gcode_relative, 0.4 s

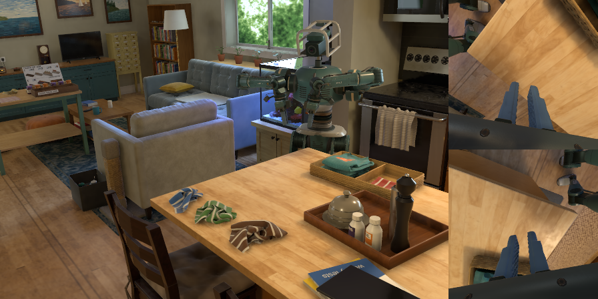R 488 -73 189, 0 18 -98, -100 -4 0, 15. L 484 55 187, 1 -15 -99, 100 3 0, 15. Base. Camera 2659 521 843, -86 -38 -33, -38 92 -5

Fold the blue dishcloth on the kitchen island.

M100 (base) 13.4 -67.4 6.5
